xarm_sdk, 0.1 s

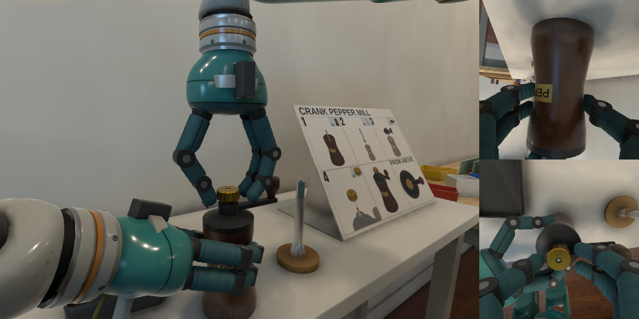R 377 -227 151, 0 -1 -100, -26 -97 1, 33, tips 0 -25 145, 12 24 146, -12 25 147. L 380 -223 76, 14 -90 -41, 99 16 -1, 47, tips 0 32 145, 12 -31 146, -12 -33 146. Base. Camera 177 -63 231, 73 -66 -17, -67 -74 0
right.set_servo_cartesian([376.7, -227.5, 151.3, 179.7, -0.1, -15.0])
right.set_gripper_position(220)
right.move_thumb(0.0, -25.2, 145.4)
right.move_index(11.5, 24.4, 146.2)
right.move_middle(-11.5, 24.8, 146.6)
left.set_servo_cartesian([380.0, -222.8, 75.9, -178.6, 66.0, 100.6])
left.set_gripper_position(315)
left.move_thumb(0.0, 31.5, 144.8)
left.move_index(11.5, -31.1, 146.2)
left.move_middle(-11.5, -33.5, 146.3)
base.move(0.0, 0.0, 0.0)

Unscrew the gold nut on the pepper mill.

right.set_servo_cartesian([377.3, -227.6, 151.5, 179.7, 0.0, -44.5])
right.set_gripper_position(221)
right.move_thumb(0.0, -25.2, 145.3)
right.move_index(11.5, 24.2, 146.2)
right.move_middle(-11.5, 24.5, 146.5)
left.set_servo_cartesian([379.6, -222.0, 75.2, -179.1, 66.1, 100.0])
left.set_gripper_position(215)
left.move_thumb(0.0, 0.4, 133.1)
left.move_index(11.5, -5.2, 138.3)
left.move_middle(-11.5, -7.8, 139.2)
base.move(0.1, 0.1, 0.0)
